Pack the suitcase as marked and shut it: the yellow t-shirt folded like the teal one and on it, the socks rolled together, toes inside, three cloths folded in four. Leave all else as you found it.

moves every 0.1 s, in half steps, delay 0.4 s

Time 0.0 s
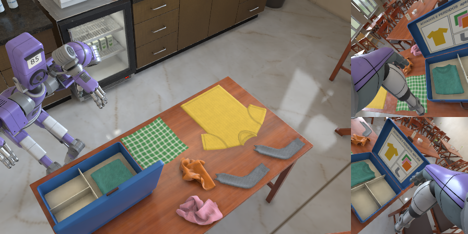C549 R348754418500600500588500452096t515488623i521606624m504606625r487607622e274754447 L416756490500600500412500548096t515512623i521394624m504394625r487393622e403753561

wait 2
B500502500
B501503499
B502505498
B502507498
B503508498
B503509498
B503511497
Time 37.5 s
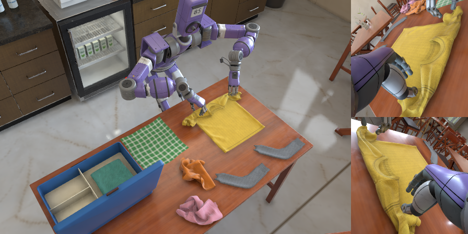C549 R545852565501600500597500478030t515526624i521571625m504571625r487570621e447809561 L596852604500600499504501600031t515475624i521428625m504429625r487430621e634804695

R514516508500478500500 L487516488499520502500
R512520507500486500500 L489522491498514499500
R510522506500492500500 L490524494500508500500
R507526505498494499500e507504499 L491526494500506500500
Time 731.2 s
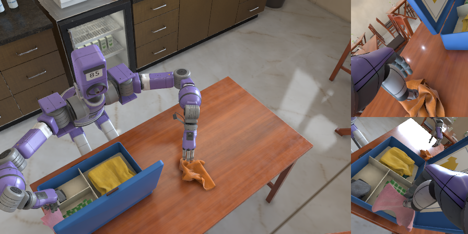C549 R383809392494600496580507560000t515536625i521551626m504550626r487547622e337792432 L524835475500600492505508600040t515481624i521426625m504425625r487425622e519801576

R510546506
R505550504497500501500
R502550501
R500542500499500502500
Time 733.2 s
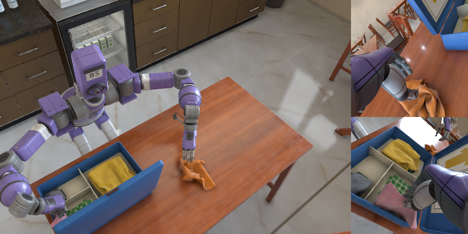C549 R385826394493600495579509560000t515536625i521551626m504550626r487547622e331799434 L524835475500600492505508600040t515481624i521426625m504425625r487425622e519801576

R493502495
R487504490499500502500
R482508486
R481510484497500501500
R479512483
R480512485499500502500
R482516486
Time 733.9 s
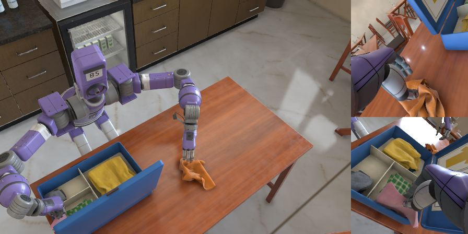C549 R383827392492600495579509561000t515536625i521551626m504550626r487547622e331800434 L524835475500600492505508600040t515481624i521426625m504425625r487425622e519801576

R484520487
R485518490
R490512494
R495506496
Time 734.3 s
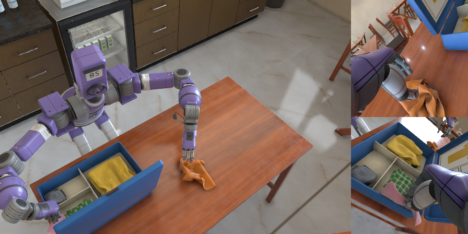C549 R379830388492599494579510560000t515536625i521551626m504550626r487547622e331800434 L524835475500600492505508600040t515481624i521426625m504425625r487425622e519801576

hold
hold
hold
hold
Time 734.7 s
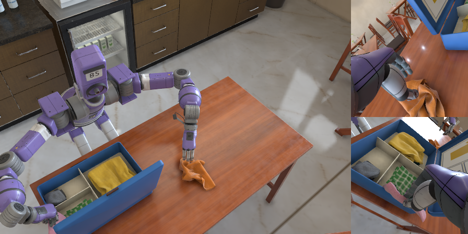C549 R376833387492599494579510560000t515536625i521551626m504550626r487547622e331801434 L524835475500600492505508600040t515481624i521426625m504425625r487425622e519801576

R503508503
R505518504
R509522506e491500505
R513520510
R520514515
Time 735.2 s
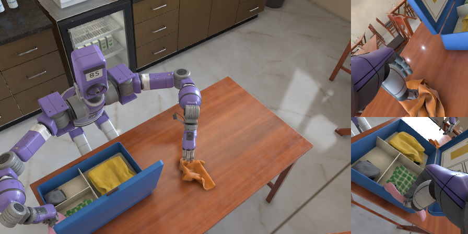C549 R376834387492599494579511560000t515536625i521551626m504550626r487547622e331801434 L524835475500600492505508600040t515481624i521426625m504425625r487425622e519801576

R525512519497500501500
R526512521
R526510521499500502500
R527508519
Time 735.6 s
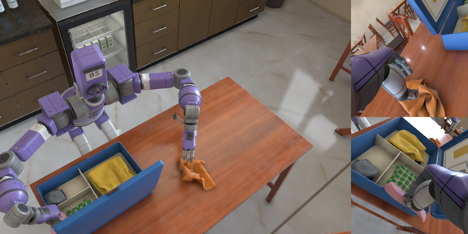C549 R379838389491599494579511560000t515536625i521551626m504550626r487547622e329802434 L524835475500600492505508600040t515481624i521426625m504425625r487425622e519801576

R527510519
R525510519500500500500
R523510518
R525510519497500501500
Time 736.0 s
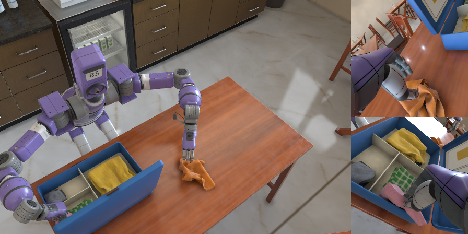C549 R385840393490599492579513560000t515536625i521551626m504550626r487547622e329803435 L524835475500600492505508600040t515481624i521426625m504425625r487425622e519801576

R525510519
R525512519
R523514518
R523516518500500500500
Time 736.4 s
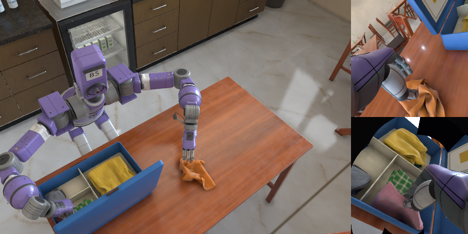C549 R391842398489599492579514560000t515536625i521551626m504550626r487547622e329804435 L524835475500600492505508600040t515481624i521426625m504425625r487425622e519801576

R523518518499500502500
R522520515
R522520515499500502500
R520520515
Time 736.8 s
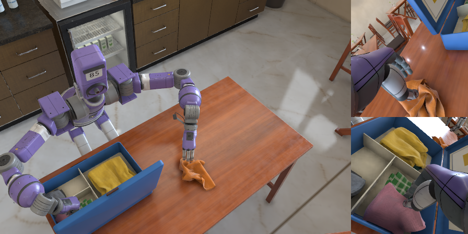C549 R396845402489599491579514560000t515536625i521551626m504550626r487547622e329805435 L524835475500600492505508600040t515481624i521426625m504425625r487425622e519801576

R519522516499500502500e503498499
R518522514497500503500
R518522514
R518526514499500502500
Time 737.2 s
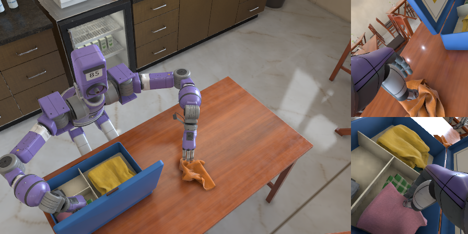C549 R400850405487599491579516560000t515536625i521551626m504550626r487547622e331806434 L524835475500600492505508600040t515481624i521426625m504425625r487425622e519801576

R516528513499500502500
R513528510497500503500
R513526510496500505500
R511522509
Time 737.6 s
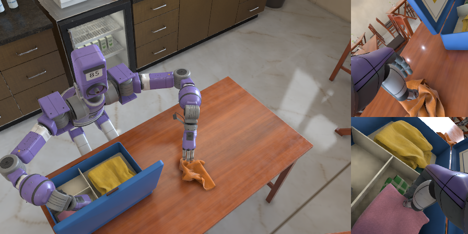C549 R404854408486598489578518560000t515536625i521551626m504550626r487547622e331806434 L524835475500600492505508600040t515481624i521426625m504425625r487425622e519801576

R507516505499500502500
R502510501499500502500
hold
hold
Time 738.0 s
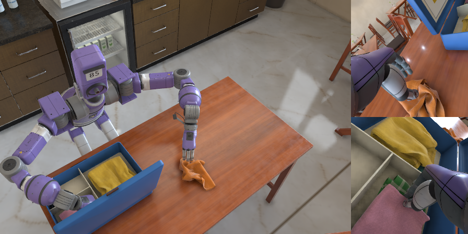C549 R407860410483598487578521559000t515536625i521551626m504550626r487547622e334809433 L524835475500600492505508600040t515481624i521426625m504425625r487425622e519801576

hold
R501500503501500498500
R503500503501500496500
R504500501504500495500
R504500501505500493500
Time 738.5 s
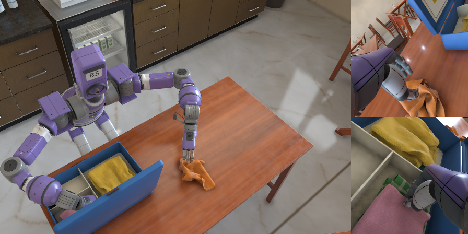C549 R407862410482597487577522559000t515536625i521551626m504550626r487547622e334809432 L524835475500600492505508600040t515481624i521426625m504425625r487425622e519801576

R504500501505500493500
R501500503
R500500500501500498500
R500500500
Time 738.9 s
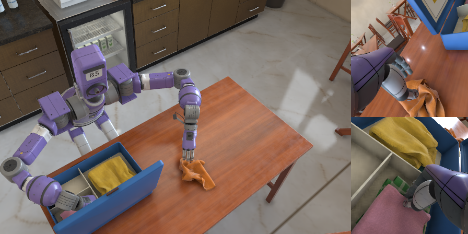C549 R408862411486598489578518560000t515536625i521551626m504550626r487547622e334810433 L524835475500600492505508600040t515481624i521426625m504425625r487425622e519801576

hold
hold
Rt501513496i500493497m500496498r500501500
Rt501506498i500501499m500503499r500507500
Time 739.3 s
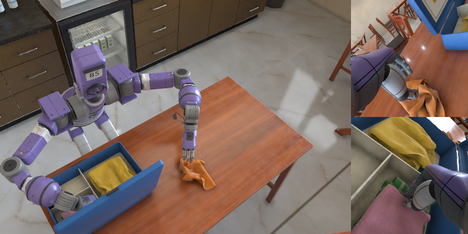C549 R409862411488599490578516560000t515536625i521551626m504550626r487547622e333810433 L524835475500600492505508600040t515481624i521426625m504425625r487425622e519801576

Rt500498499i500509501m500511500r500510500
Rt500495500i500512501m500511500r500513500
Rt500493500i500511499m500510499r500510500
Ri500505499m500504500
Rt500498500i500501499
hold
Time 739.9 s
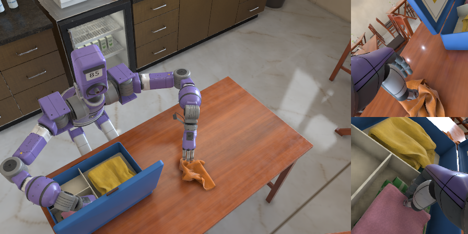C549 R409862411488599490578516560004t515537624i521556626m504556626r487555621e333810433 L524835475500600492505508600040t515481624i521426625m504425625r487425622e519801576

hold
R500498500
R500498500499500502500
R502498501
